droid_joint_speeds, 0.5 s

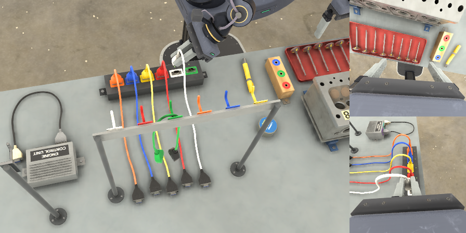R joints -12 20 -11 114 -65 75 132, 384 -380 125, -8 -71 -70, -100 8 3, 15. L joints -28 28 -5 88 -17 73 30, 459 86 173, 0 0 -100, 0 -100 0, 110. Torso joints 490. Camera 951 -646 953, -42 21 -88, 35 94 5

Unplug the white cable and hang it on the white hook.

[0.00, -0.08, 0.04, -0.58, -0.09, 0.21, -1.17, 1.00, 0.00, 0.00, 0.00, 0.00, 0.00, 0.00, 0.00, 0.00, 0.000]
